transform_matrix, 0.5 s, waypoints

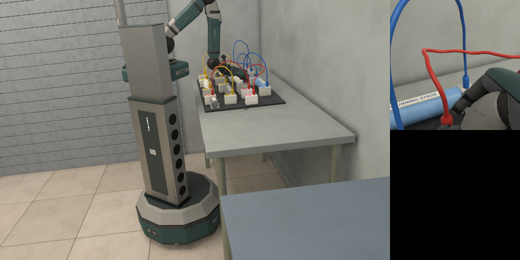R 398 -316 902, 72 -3 -69, 0 -100 4, 3, tips 17 33 124, 17 57 126, 6 45 63. Base. Camera -1233 -1172 1371, 72 57 -39, 58 -81 -10
matrix: 0.695 -0.004 0.719 0.398 0.027 -0.999 -0.032 -0.316 0.718 0.041 -0.694 0.902; gripper: 0.003; thumb: 0.017 0.033 0.124; index: 0.017 0.057 0.126; middle: 0.006 0.045 0.063
base: 0.000 0.000 0.000

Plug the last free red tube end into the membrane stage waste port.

matrix: 0.692 -0.005 0.722 0.399 0.032 -0.999 -0.037 -0.316 0.721 0.049 -0.691 0.892; gripper: 0.000; thumb: 0.019 0.048 0.119; index: 0.019 0.042 0.120; middle: 0.006 0.046 0.063
